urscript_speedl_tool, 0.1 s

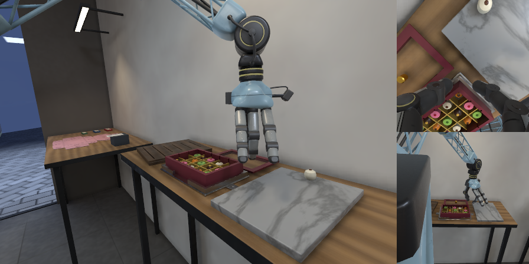R 132 147 507, -2 100 -3, -14 -3 -99, 34, tips 0 -30 176, 30 124 157, 0 27 178, -30 124 157. Camera 232, -1 18 98, 100 6 0

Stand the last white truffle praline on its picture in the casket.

speedl(in_tool([0.224, 0.052, -0.002, -0.02, 0.02, 0.00]), a=5)
rq_move(198)
set_thumb([0.000, 0.000, 0.000])
set_index([0.000, 0.000, 0.000])
set_middle([0.000, 0.000, 0.000])
set_ring([0.000, 0.000, 0.000])
